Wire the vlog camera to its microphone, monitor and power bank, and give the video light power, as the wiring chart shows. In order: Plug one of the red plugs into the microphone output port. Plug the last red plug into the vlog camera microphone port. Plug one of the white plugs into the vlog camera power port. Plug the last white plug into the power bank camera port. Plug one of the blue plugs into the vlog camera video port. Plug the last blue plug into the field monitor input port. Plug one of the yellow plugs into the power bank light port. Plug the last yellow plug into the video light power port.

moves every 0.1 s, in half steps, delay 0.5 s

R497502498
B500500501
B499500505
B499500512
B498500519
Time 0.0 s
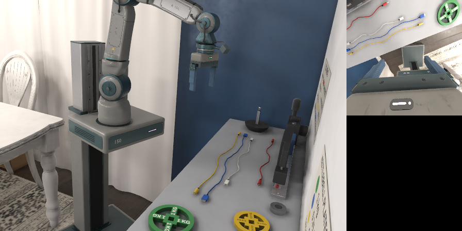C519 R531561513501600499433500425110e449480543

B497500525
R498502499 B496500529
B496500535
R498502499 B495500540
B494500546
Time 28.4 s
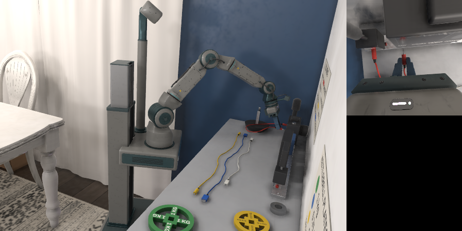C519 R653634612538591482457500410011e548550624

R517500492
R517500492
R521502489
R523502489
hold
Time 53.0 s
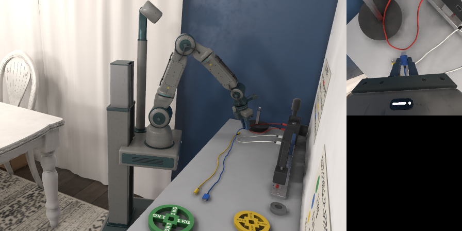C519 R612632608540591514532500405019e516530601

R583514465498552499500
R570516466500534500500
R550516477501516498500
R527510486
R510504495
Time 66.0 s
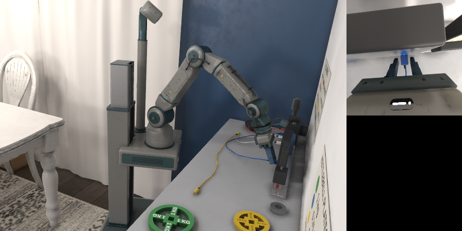C519 R612634513539590481457500410032e531541575

R490484505
R479470515500496500497
R469460547500486500500
R467462580502474501500
R473476612502460501500
R481494629500450500500
R487508638500446500500
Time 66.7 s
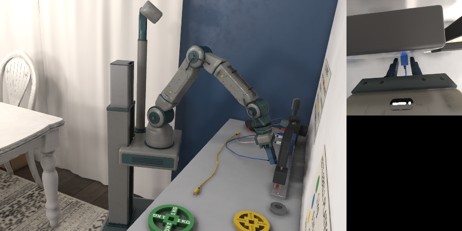C519 R611633514538590481457500410031e529539576

R488510641502444501500
R488510641502444501500
R486510640503444499500
R486510640503444499500
R486508640502444501500
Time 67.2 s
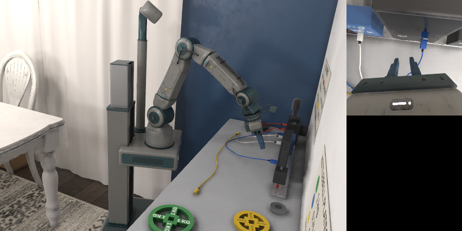C519 R604627539542590494487499401029e515532586

R486510640502444501500
R484510636500444500500
R487514624501450498500
R487518608502456501500
R491520575502470501500
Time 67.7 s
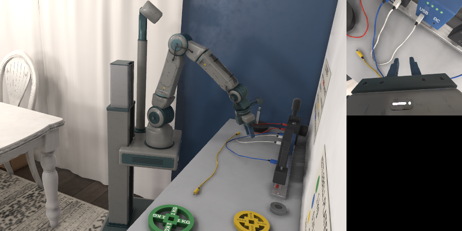C519 R601630575540591515536500407029e508529593

R495518542502482501500
R498512518
R499506506
hold
hold
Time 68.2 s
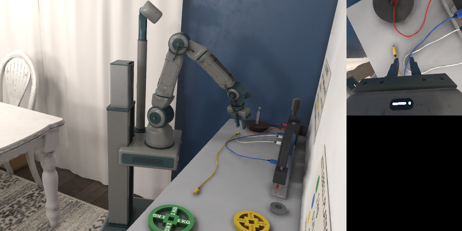C519 R597634608528591531574500433029e510529596

hold
R499520506500502500500
R495538511498506499500
R498548515500506500500
R502544515500504500500
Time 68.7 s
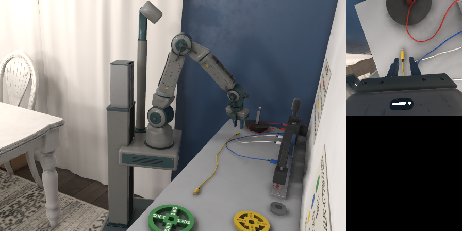C519 R597636611527591532576500435029e511529596

R505532510500502500500
R505516508
R504506505
R504506505
R504506505
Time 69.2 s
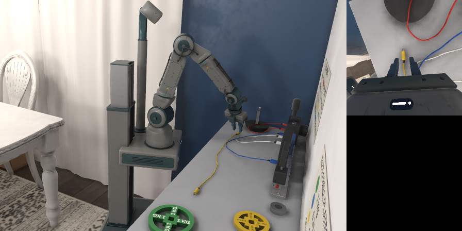C519 R596644613528591531574500433029e516531594

R504504505
hold
R502504504
hold
hold
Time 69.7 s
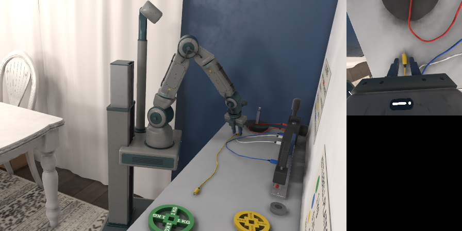C519 R598647615529591531574500432029e519532593

R502504504500500500471
hold
R501504503
hold
R499494502
R499476502
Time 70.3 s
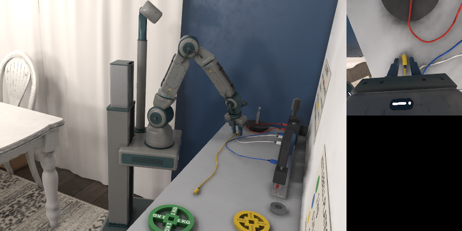C519 R598647615529591531573500432029e519532594

R505450492500504500500
R510424476500514500500
R519426451500534500500
R529450419500554500500
R538478397500566500500
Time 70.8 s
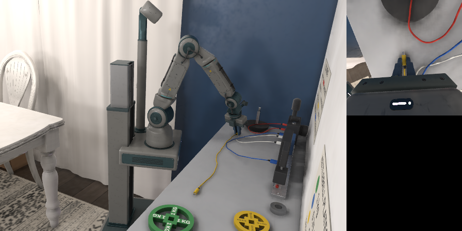C519 R598646615529591531573500432011e518531594

R541494389500572500500
R538500389500572500500
R536500388498572499500
R537502387497572501500
R540504386497572501500
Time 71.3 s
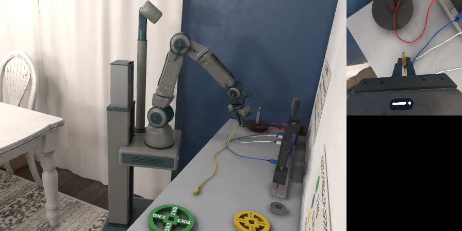C519 R604631600538591520546500411011e510529597

R548508393497566501500
R555514407498552499500
R553516434498534499500
R541516460500516500500
R525510483
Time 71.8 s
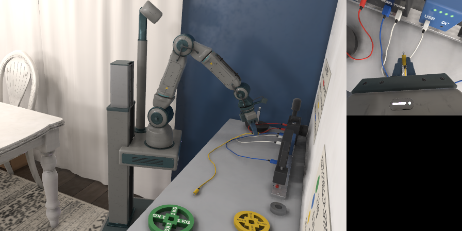C519 R613631574542591496489500401011e518531595

R513504494
hold
hold
R500500500
hold
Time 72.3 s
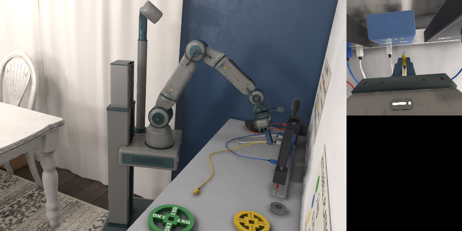C519 R625634556538591482457500410011e532537592

hold
R503500495
R508500491
R514500490
R514500492
R514500492
R514500492
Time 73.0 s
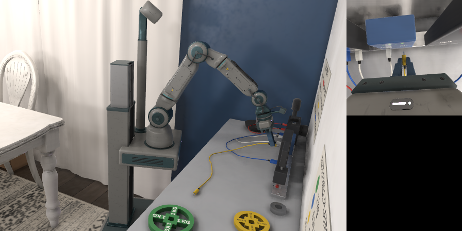C519 R626634555538591482458500409011e532537592

R514500492
R517500492
R520500491
R523502489
hold
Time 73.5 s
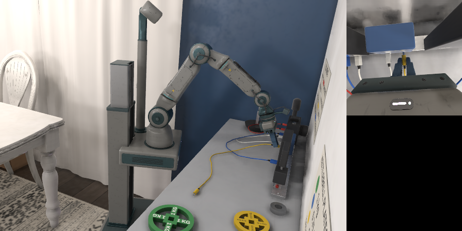C519 R629634553538591482458500409011e535539591

hold
R507500497
R497500501
R494500501
hold
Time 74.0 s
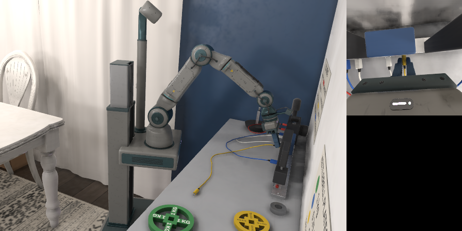C519 R630634552536592483458500409011e537540590

hold
R498500499500500500513
R501500498
hold
hold
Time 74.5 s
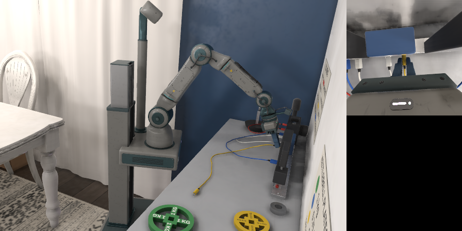C519 R630634552539590482458500409011e536540591

hold
hold
hold
R490486505
R477470507500504500507
